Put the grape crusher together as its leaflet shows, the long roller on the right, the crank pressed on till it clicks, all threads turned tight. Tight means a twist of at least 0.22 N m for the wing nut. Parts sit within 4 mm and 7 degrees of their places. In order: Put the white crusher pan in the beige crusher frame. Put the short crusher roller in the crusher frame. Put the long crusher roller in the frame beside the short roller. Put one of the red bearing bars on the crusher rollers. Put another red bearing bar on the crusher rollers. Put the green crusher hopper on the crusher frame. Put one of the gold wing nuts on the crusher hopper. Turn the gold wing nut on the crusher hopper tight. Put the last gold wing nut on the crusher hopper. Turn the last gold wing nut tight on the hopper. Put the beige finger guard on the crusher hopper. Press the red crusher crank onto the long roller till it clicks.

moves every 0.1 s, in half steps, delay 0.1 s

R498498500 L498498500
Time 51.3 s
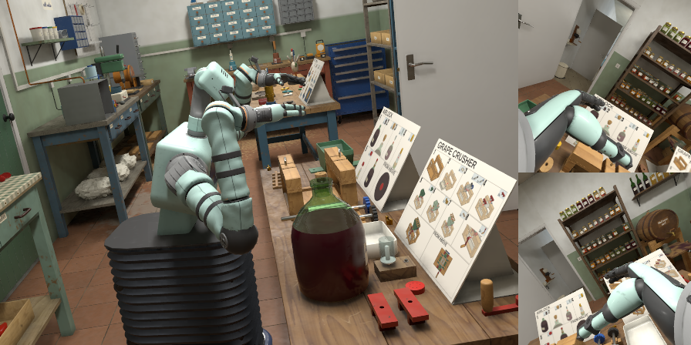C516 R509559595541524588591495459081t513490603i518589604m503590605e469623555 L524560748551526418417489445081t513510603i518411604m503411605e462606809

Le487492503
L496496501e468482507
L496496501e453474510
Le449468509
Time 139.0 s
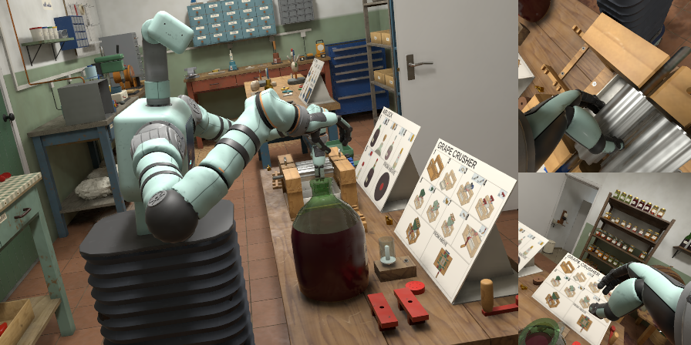C516 R532570536530586541592463511026t513520605i520559605m505558606e450574467 L533634700497579562496438579048t512492604i520432605m505432605e469595715

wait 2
L498500498t500480497i499510499m500510498
Lt500499500i500499500m500500501
L498498500t500501500m500499500
Li500497500m500498500
Lt500501500i500497500m500497500
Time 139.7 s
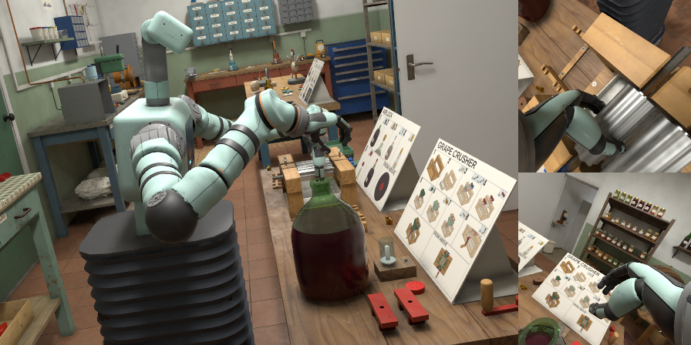C516 R532570536530586541592463511026t513520605i520559605m505558606e450574467 L533634700497579562496438579052t513496604i520431605m505431605e469595715

Li500497500m500497500
Lt500506500i500492500m500492500
Lt500505500i500494500
Lt500502500m500496500
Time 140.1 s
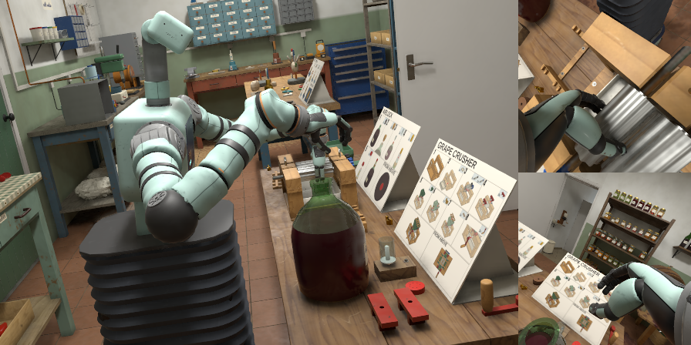C516 R532570536530586541592463511026t513520605i520559605m505558606e450574467 L533634700497579562496438579061t513499604i520426605m505426605e469595715

Lt500499500
Lt500498500
Lt500498500
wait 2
R504512493500500502500t500495500i500505500m500505500 L498484489
R512528484499500506500t500489500i500511500m500511500 L499468477
R521548472500502508500t500487500i500513500m500514500 L502450464
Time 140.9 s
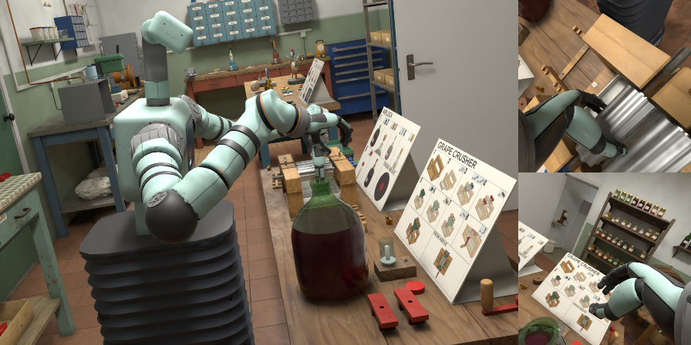C516 R533572535529586541592463511027t513519605i520560605m505559606e450575467 L533633699497579562496438579063t513499604i520423605m505424605e470594715

R529566461499502512500t500490500 L502434455496496499500
R534576456497502514500e504536509 L503424460487484495500
R537580455497502514500e510538512 L505424470477470491500
R536582457497502514500e510532512 L505432485470464487500
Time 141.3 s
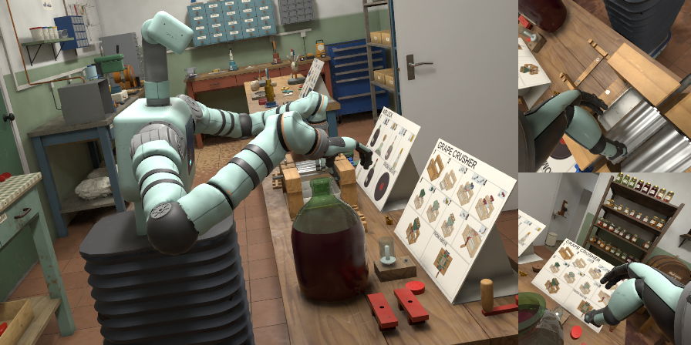C516 R539586527522589540595472511053t513507605i520572605m505572606e450581469 L534620690495581558491442581063t513499604i520423605m505424605e474586717

R536580457497502514500e515530516 L503438495467460484500
R536580457497502514500e521532517 L502444500467458484500
R536582457495504513500e526530520 L502446500467458484500
R539582455495504513500e530528521 L502446500467460484500e473508512
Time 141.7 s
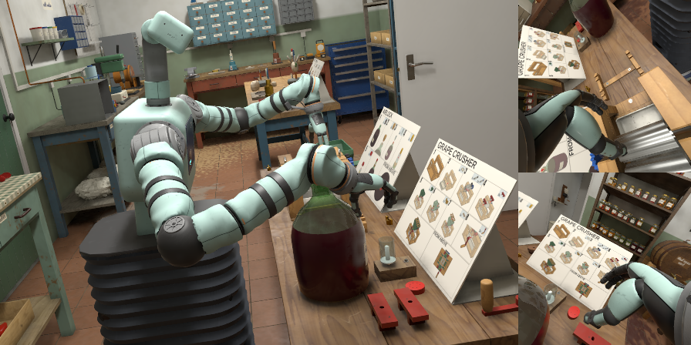C516 R547605517512591539598483510054t513506605i520572605m505573606e453588472 L535606687491593535461464585063t513499604i520423605m505424605e471582721

R539580455497502514500e536526524 L502446500467460484500
R536578457497502514500e537526527 L502450498466458486500
R532570460497504514500e539522527 L500448500467460484500
R523552470496504509500 L500448500467460484500
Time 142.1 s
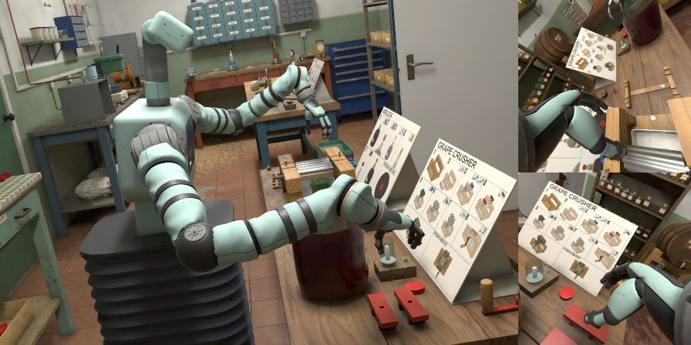C516 R556624507502593537599494509054t513506605i520572605m505573606e460594477 L536595686495600507432492573063t513499604i520423605m505424605e464583724

R515532481497502505500 L500448500467458484500
R506514491 L498448500467458484500
L498450498467460484500
R500496498 L498452498467460484500e482526496
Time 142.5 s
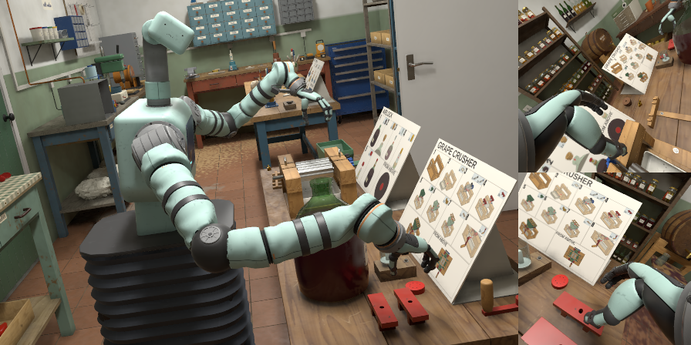C516 R560633502497593536600500508054t513506605i520572605m505573606e465597480 L537584685509598482413517547063t513499604i520423605m505424605e457586726

L498452498467460484500e485528493
L499458496472466488500
L499466496478474489500
R498498502 L498480498487484493500
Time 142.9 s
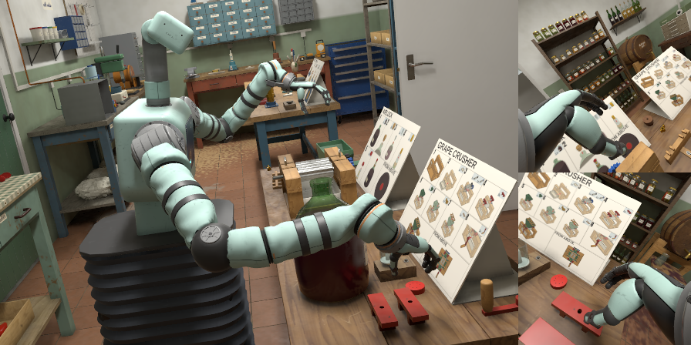C516 R560633502497593536600500508054t513506605i520572605m505573606e465597481 L538573683527589464407534514063t513499604i520423605m505424605e453590726

hold
hold
L498498502500500500500
hold
hold
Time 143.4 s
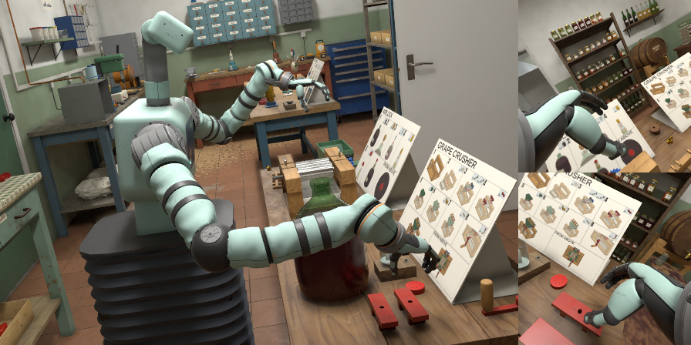C516 R560633502497593536600500508054t513506605i520572605m505573606e465597481 L538571683533586461407537505063t513499604i520423605m505424605e453591726

R497514503
R496532507
R495548511
R495558511
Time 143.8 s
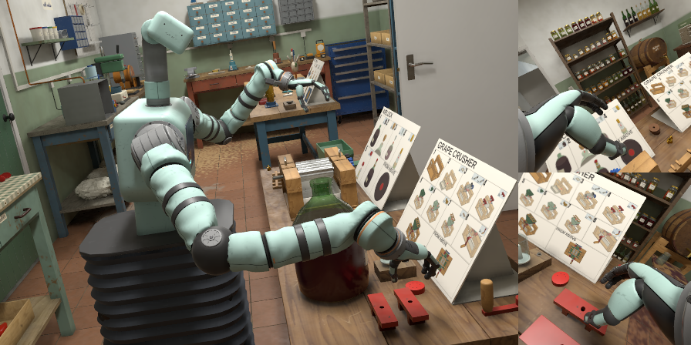C516 R560639503497593536600500508054t513506605i520572605m505573606e465599482 L538571683533586461407537505063t513499604i520423605m505424605e453591726

R495558511
R495552511 L498496500
R498542510
R499534506
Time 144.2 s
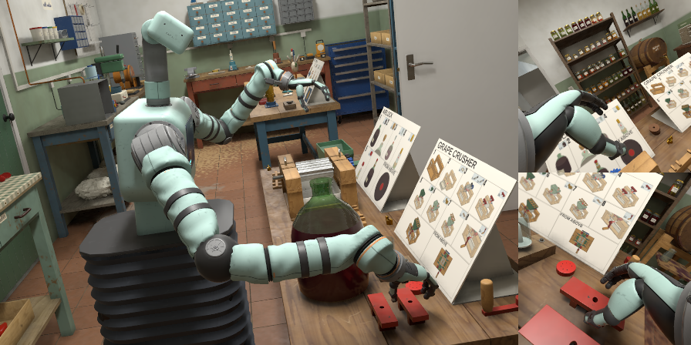C516 R559652506497593536600500508054t513506605i520572605m505573606e464605486 L538571683533586461407537505063t513499604i520423605m505424605e453591726

R497518503
hold
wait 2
Rt500505500i500495500m500495500
hold
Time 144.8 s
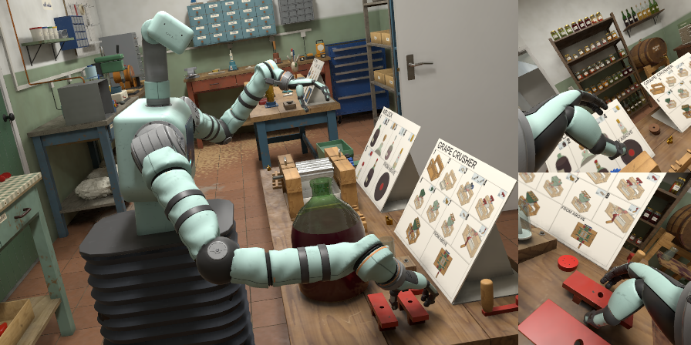C516 R559655506497593536600500508054t513506605i520572605m505573606e464607488 L538571683533586461407537505063t513499604i520423605m505424605e453591726

Rt500505500m500495500
Rt500504500i500495500m500494500
Rt500504500i500495500m500494500
Rt500504500i500495500m500494500
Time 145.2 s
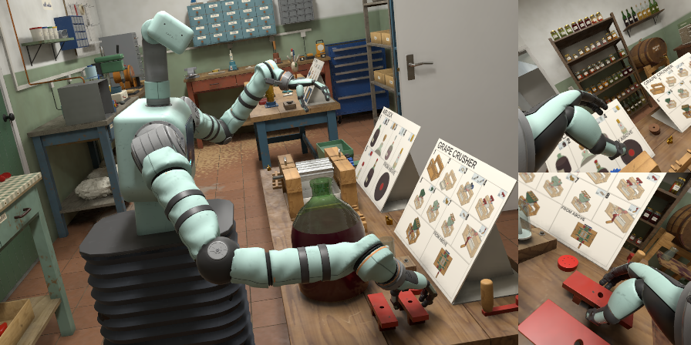C516 R559655506497593536600500508043t513511605i520567605m505567606e465607488 L538571683532586461407537505063t513499604i520423605m505424605e453591726

Rt500504500i500495500m500494500
Rt500504500i500495500m500494500
Rt500504500i500495500m500500499
Rt499500500i500494500m500501499
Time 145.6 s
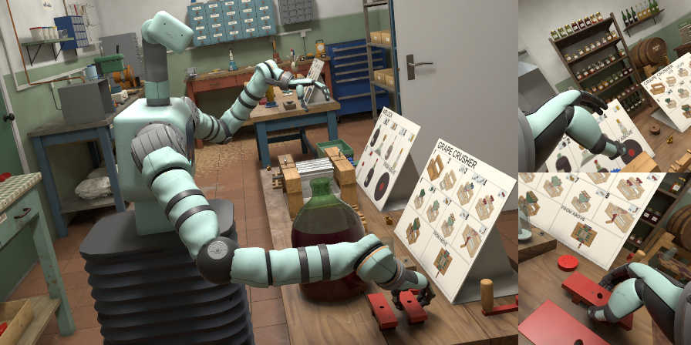C516 R559655506497593536600500508033t513516605i520561605m505560606e465607488 L538571683532586461407537505063t513499604i520423605m505424605e453591726

Rt500504499i500498499m500496498
Rt500511498i499495499m500493499
Rt501518496i499493498m500490498
hold
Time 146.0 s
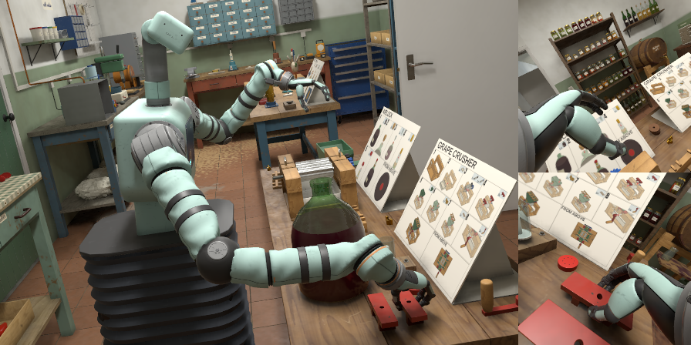C516 R559655506497593536600500508031t513516605i520559605m505559605e465607488 L538571683532586461407537505063t513499604i520423605m505424605e453591726

Rt502518496i499492498m499491497
hold
R498492500
R498482500
R500470500
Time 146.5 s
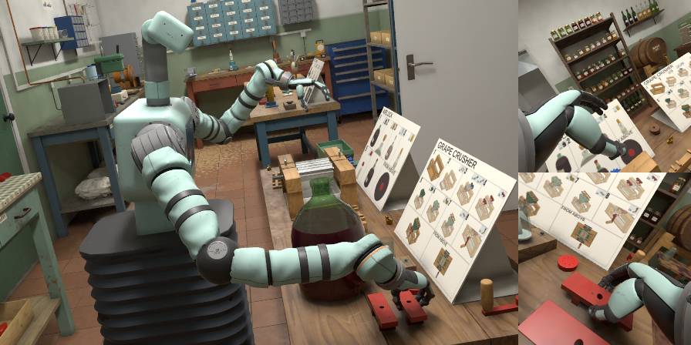C516 R559655506497593536600500508029t513517605i520558605m505558605e464607488 L538571683532586461407537505063t513499604i520423605m505424605e453591726

R498458500
R498448502
R498440500
R498442500
